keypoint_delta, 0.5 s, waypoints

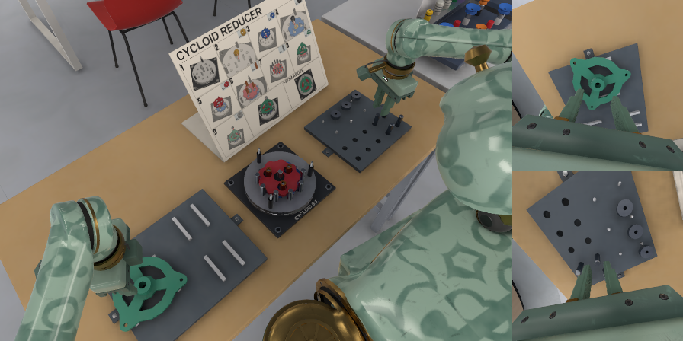R 316 676 648, 0 100 0, -44 0 90, 23. L -246 637 198, -1 100 0, -20 -1 98, 50. Base. Camera 754, -2 83 56, 100 2 0

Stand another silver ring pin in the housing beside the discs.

R499529499501499500501499500 L500500500 B500500500
